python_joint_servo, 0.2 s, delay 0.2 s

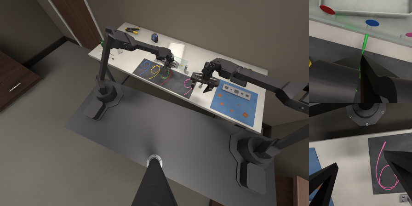R joints 58 20 89 2 74 56, 286 -101 122, -5 -2 -100, -2 100 -2, 66. L joints 43 32 91 -23 41 -128, 478 151 33, 40 -2 -92, -10 -99 -2, 1. Camera -151 23 682, 39 16 -91, 38 -92 0
right.servo_j([1.004, 0.344, 1.550, 0.038, 1.293, 0.975])
right.gripper.move(0.066)
left.servo_j([0.752, 0.554, 1.586, -0.404, 0.724, -2.226])
left.gripper.move(0.001)

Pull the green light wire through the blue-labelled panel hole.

left.servo_j([0.745, 0.570, 1.557, -0.399, 0.734, -2.239])
left.gripper.move(0.000)
